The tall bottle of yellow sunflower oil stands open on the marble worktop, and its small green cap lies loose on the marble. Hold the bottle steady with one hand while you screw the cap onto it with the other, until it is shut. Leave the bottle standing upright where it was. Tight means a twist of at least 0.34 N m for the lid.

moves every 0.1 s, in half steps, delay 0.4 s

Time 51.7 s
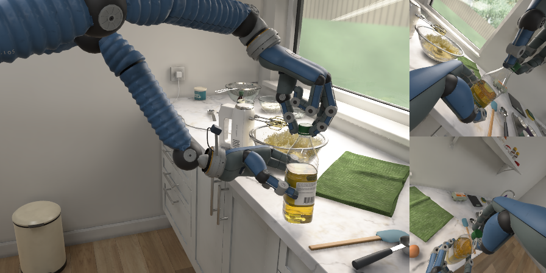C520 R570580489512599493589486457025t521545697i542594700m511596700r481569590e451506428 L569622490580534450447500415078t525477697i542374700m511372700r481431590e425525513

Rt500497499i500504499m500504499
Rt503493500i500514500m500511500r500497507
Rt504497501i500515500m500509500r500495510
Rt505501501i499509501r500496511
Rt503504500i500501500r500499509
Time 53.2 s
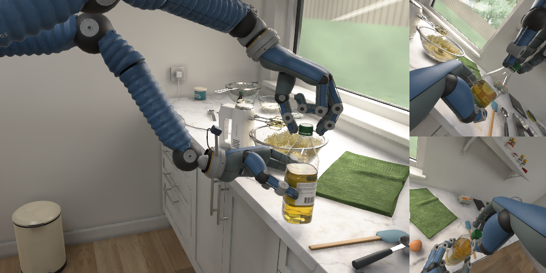C520 R571580489514599495595486474044t526540698i542609700m512609700r482565606e452496421 L569623490581534451448500414078t526478698i541375700m511373699r481431590e425525512

R494494496504420500500e569550372
R498494496504426500500
R500496496504434500500
R502494496504442502500
R500496498504448502500 L498496502
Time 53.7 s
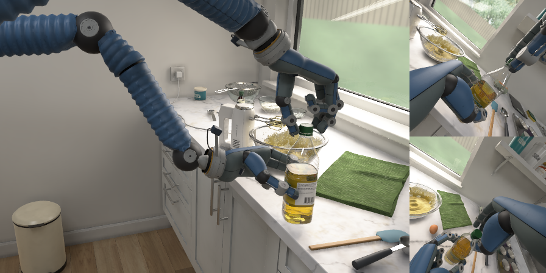C520 R570579489513599502595487529044t526540698i542609700m512609700r482565606e458484399 L569623490581534452449500414078t526478698i541375700m511373699r481431590e425525512

R498496498504460502500
hold
R496496498
hold
hold
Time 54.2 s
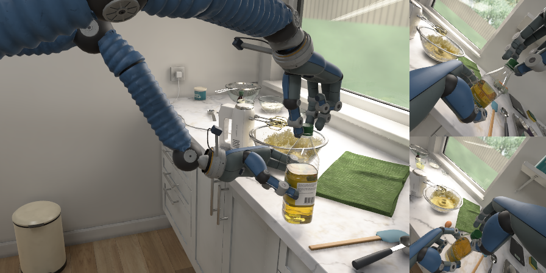C520 R571579489510599508573487568044t526540698i542609700m512609700r482565606e469496378 L569623490581534452449500414078t526478698i541375700m511373699r481431590e425525512

R494496500
R496496500500500498500
L496496502
hold
Rt500503500i500496500m500496500
